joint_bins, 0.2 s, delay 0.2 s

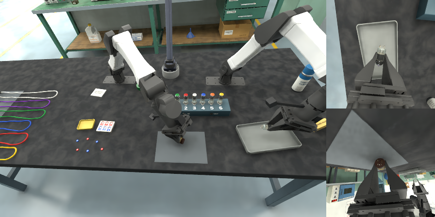R joints 42 41 78 27 77 -19, 446 79 18, 27 53 -80, -91 42 -2, 22. L joints -31 31 81 76 74 54, 401 412 75, 4 -31 -95, -100 6 -6, 21. Camera 794 120 616, -64 -16 -75, -13 99 -10

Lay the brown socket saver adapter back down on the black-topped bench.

128 128 128 128 128 128 157 128 128 128 128 128 128 36
